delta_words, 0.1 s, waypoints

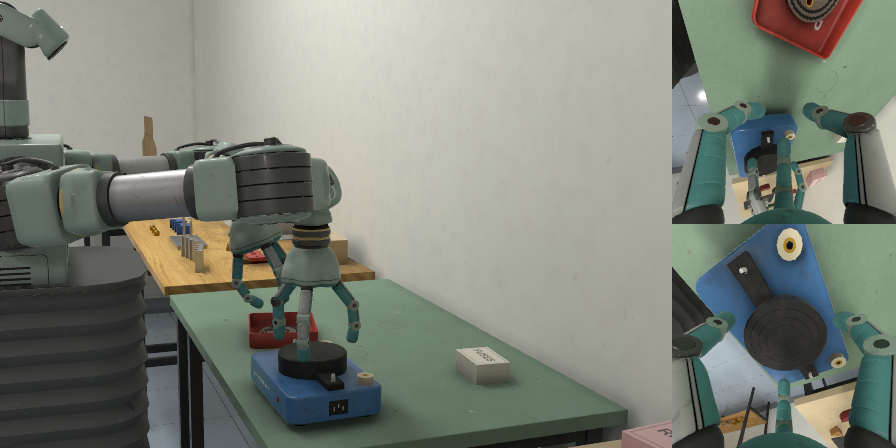R -37 391 1302, 0 100 -1, 78 -1 -62, 119, tips 0 -67 146, 58 34 146, -58 34 147. L -106 364 1486, 34 94 -4, 50 -14 85, 50, tips 0 33 146, 29 -17 147, -29 -17 147. Base. Camera 489, 0 16 99, 100 0 0

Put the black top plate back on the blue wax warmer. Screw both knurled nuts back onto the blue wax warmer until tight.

R up 4 tipaway 0 close 1t500499500i500500500m500500499 L near 1 tipaway 0 close 1t500500500i499500500m501500500 B500500500
